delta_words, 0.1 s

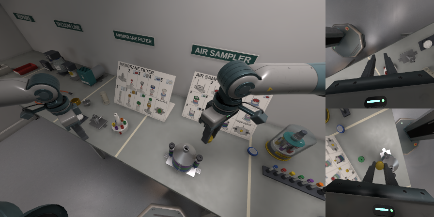R 176 432 257, 1 100 0, -83 1 -56, 31. L -357 499 311, 0 100 0, -69 0 72, 31. Base. Camera 677, 0 73 69, 100 0 0

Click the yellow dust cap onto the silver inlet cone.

R left 59 down 19 near 9 tipaway 0 close 12 L right 0 B500500500
